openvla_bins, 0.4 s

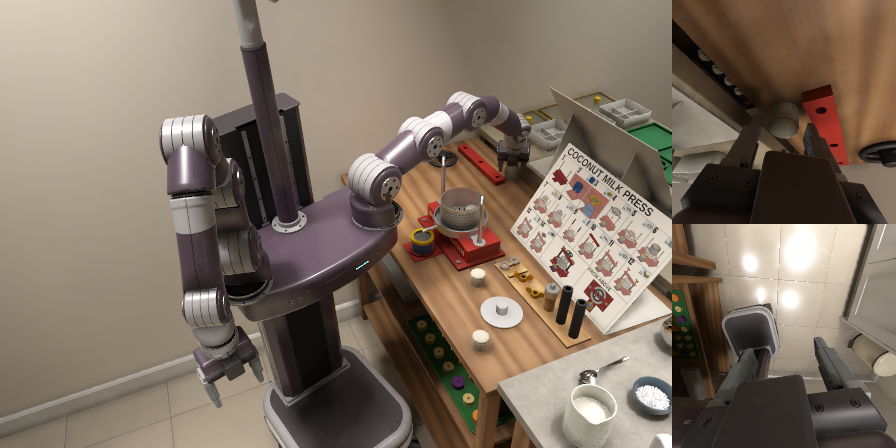R -188 308 1017, 11 78 62, -82 42 -38, 78. L 581 -187 1768, 22 43 88, -95 -10 28, 58. Base. Camera 1831, -11 -77 -63

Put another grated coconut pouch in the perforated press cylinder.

128 128 128 128 128 128 213 128 128 128 129 127 129 83 128 128 128
